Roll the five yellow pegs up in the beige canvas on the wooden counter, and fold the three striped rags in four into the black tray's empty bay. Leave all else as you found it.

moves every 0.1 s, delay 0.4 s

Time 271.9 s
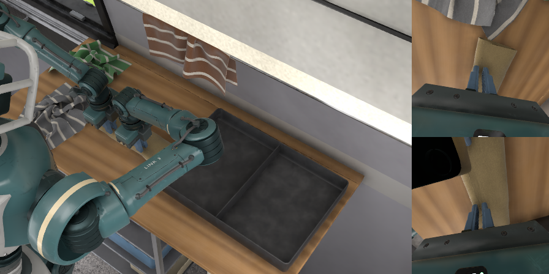C551 R457819500508599509561488579009e501740442 L433820517508599510560488579009e366734537

R506501507 L505502507
R505501506 L505501507
R505501507 L505501507
R505500507 L505502507
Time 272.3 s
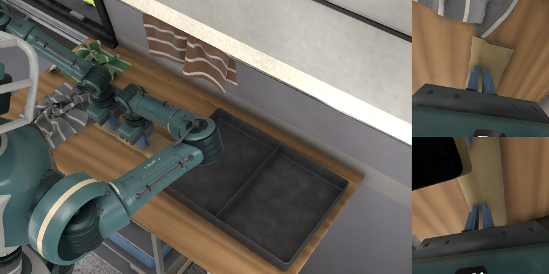C551 R459819502508599509560488579009e500740443 L435820519508599509560488579009e367734536

R505500507 L505501507
R505501507 L505501506
R505502507 L505501507
R505502507 L505501507
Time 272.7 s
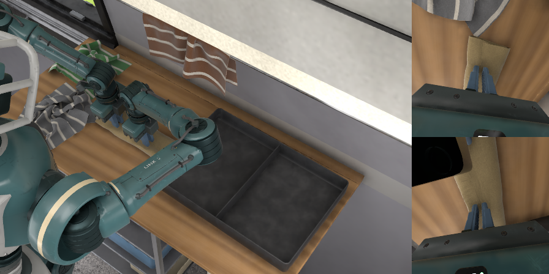C551 R462819505508599509561488579009e500741443 L438820523508599509560488579009e368735536

R505502506 L505501507
R505502506 L505501506
R505501506 L505501507
R506501507 L505501507
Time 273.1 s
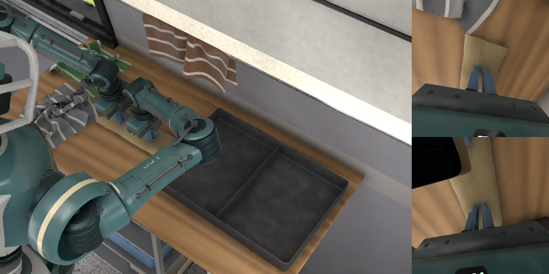C551 R464819508508599509561488579009e499742444 L440820526507599509560488579009e369736536

R506501507 L505501507
R506501507 L506501507
R505501506 L506501507
R505501506 L505501506
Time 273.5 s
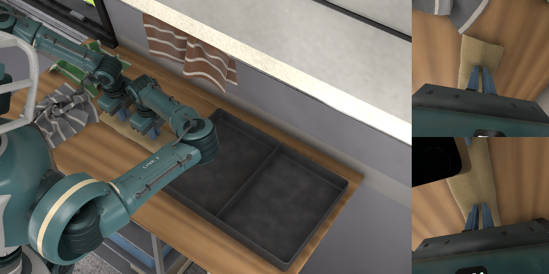C551 R466819511508599509561488579009e499742444 L442820528507599509560488579009e370736536

R506501507 L505501507
R505501507 L505501507
R505501507 L505501507
R505501507 L505500507
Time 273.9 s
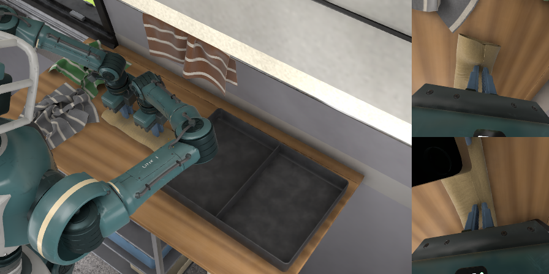C551 R468819514508599509560488579009e498743445 L444820531507599509560488579009e371737535

R505501507 L505500507
R505502506 L505501507
R504501505 L504501505
L502501503
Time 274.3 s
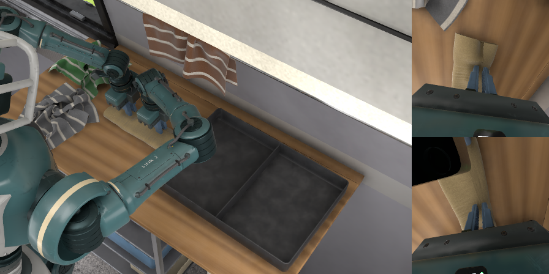C551 R471819517508599509561488579009e497744446 L447820534507599509560488579009e373738535

hold
hold
hold
hold
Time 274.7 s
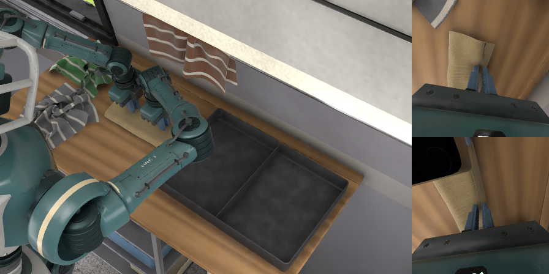C551 R473819520508599509561488579009e496745447 L449820537508599509560488579009e374739535

L500501500501500500500
R501499500502499499500 L500499500502500499500
R501497500503499497500 L501497500503500498500
R500495500504500497500 L501494500504500497500
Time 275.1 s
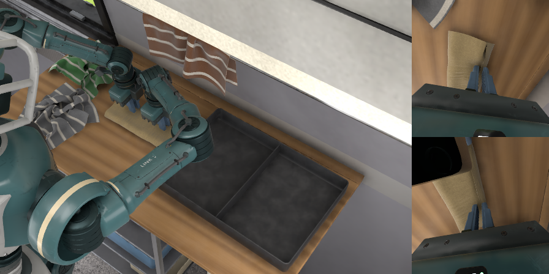C551 R473819520508599509561488579009e496745448 L449820537508599509560488579009e374739535

R499493500505500497500 L500492500505500496500
R500493500506500496500 L500492500506500496500
R499493499506500495500 L499493498506500496500
R496492494505500497500 L495493494504500497500
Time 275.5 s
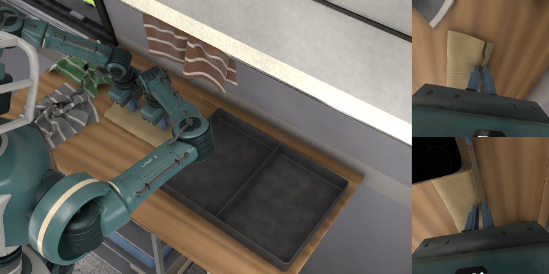C551 R473818520509599511560485579009e496744447 L449819537509599512560485578009e374738535

R492493489503500498500 L492493489502500498500
R488496484 L488496484
R485499482e503493496 L486499481e493493501
R487502484 L487502484
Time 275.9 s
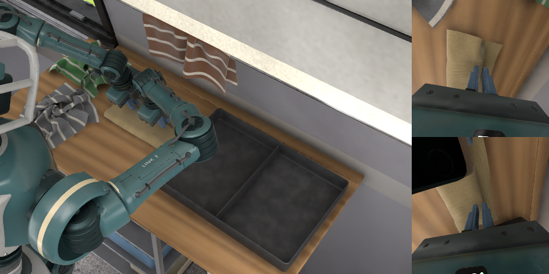C551 R473815519515597520558475577009e498741445 L449816537515597520559475577009e371735535

R490506487 L490506488
R495510492 L495511493500500500500
R498512497 L498512497
L500508498
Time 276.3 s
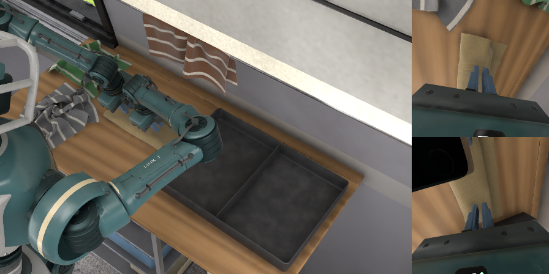C551 R468813513517596522558472576009e500738443 L444814530517596522559472576009e368733536

R500503500
L500500500
R500500500
hold
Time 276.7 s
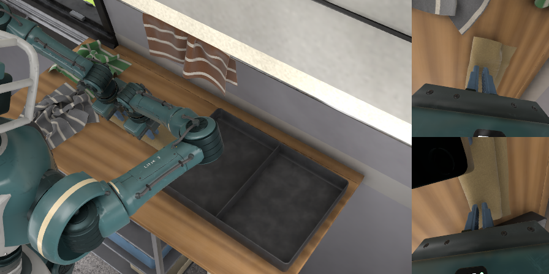C551 R465817509517596522558472576009e500740442 L441818527517596522558472576009e367734536

R500500501 L500501501
R500501501
R500502500 L500502500
R500502500 L500502500
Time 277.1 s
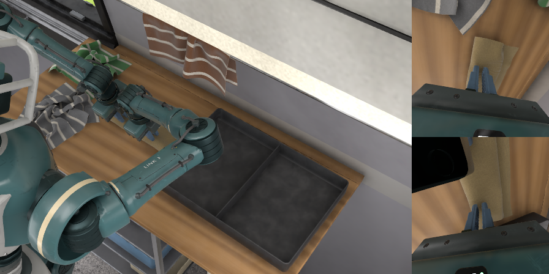C551 R465818509517596522558472577009e500740442 L441819527517596522558472576009e367735536

R501502500 L500502500
R501502501 L500502501
R501502500 L501502501
R500502500
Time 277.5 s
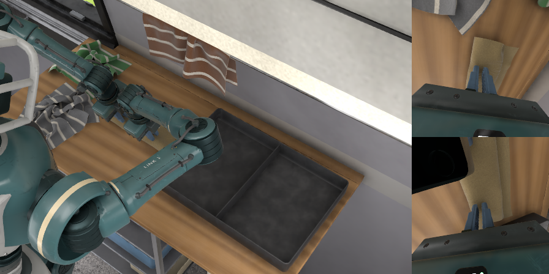C551 R465818510517596522558472577009e500740443 L441819527517596522558472576009e367735536

L500502500
hold
hold
hold
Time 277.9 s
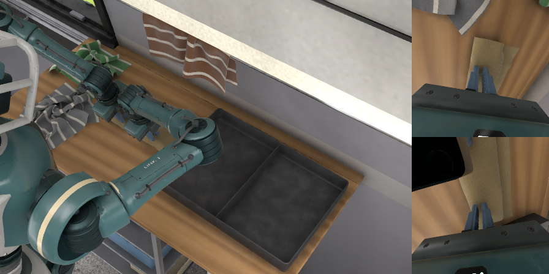C551 R465818510517596522558472576009e500741443 L441820527517596522559472576009e367735536

hold
R501502501 L501502501
R503502503 L502502503
R504502506 L504501506
R505501507 L505501508
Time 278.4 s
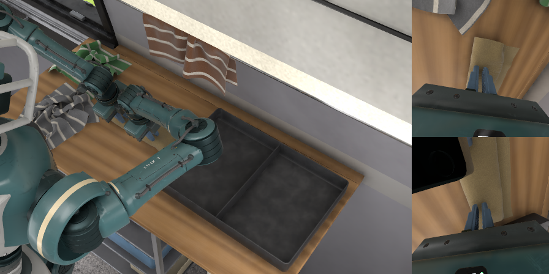C551 R465818510517596522558472576009e500741443 L441820527517596522559472576009e367735536

R506501507 L506501508
R506501507 L505501507
R506501506 L505500507
R505501506 L506500507
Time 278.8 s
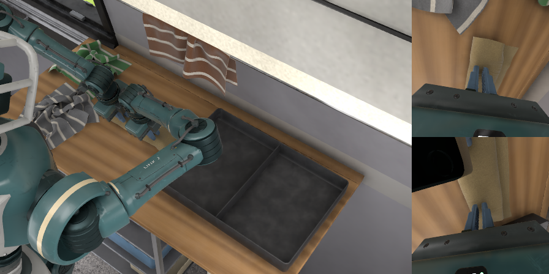C551 R466818511517596522558472577009e500741443 L442819528517596522558472576009e368735536

R505500507 L506500507
R505500507 L505499507
R505500507 L505499507
R505500507 L506500507
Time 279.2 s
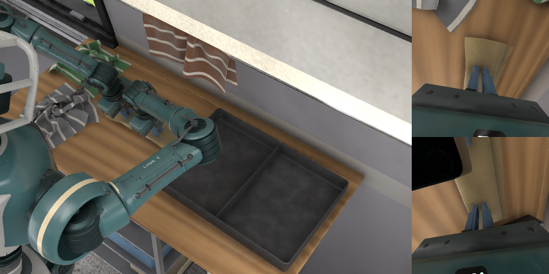C551 R468818514517596522558472577009e500741443 L444819531517596522559472576009e369736536

R505500507 L506501506
R505501507 L505501507
R506502508 L505501507
R506502508 L505501507
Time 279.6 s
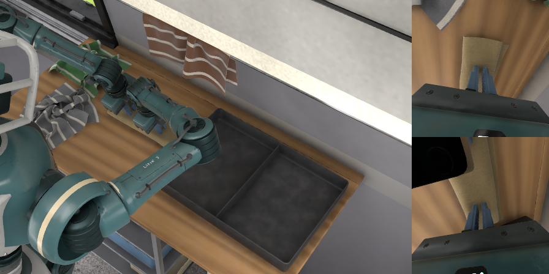C551 R470818516517596522558472577009e499742444 L446819534517596522558472576009e370736536

R506501507 L505500507
R505500506 L506500507
R505500506 L506501507
R505500507 L506502507
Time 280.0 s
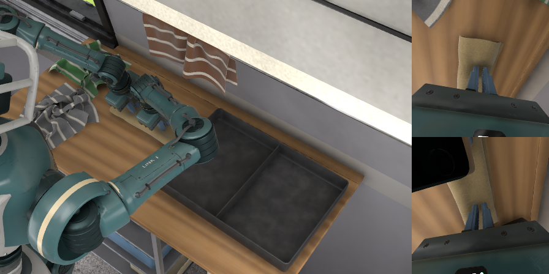C551 R473818520517596522558472577009e498743445 L449819537517596522558472576009e372737535

R505501507 L505502508
R505501507 L505501507
R505500507 L505501507
R506500507 L505500507
